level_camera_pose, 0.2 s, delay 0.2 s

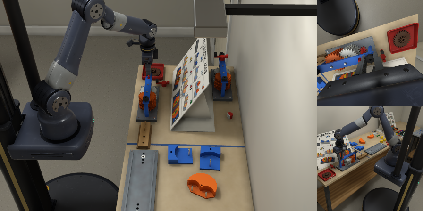R -72 1098 1472, -1 100 0, 5 0 100, 23. Base. Camera 2022, -2 67 75, 100 2 0
R482774618499600500505500600023 B500500500

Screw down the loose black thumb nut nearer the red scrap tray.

R483774618500600500585500553018
